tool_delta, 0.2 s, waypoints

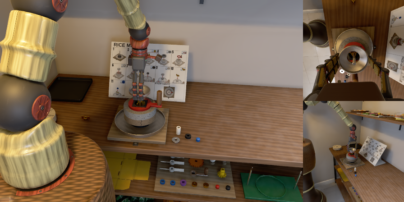R -45 650 1092, -1 100 0, 11 0 99, 95. Base. Camera 840, 1 54 84, 100 -1 0

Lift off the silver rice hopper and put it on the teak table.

R500500457500500500491 B500500500
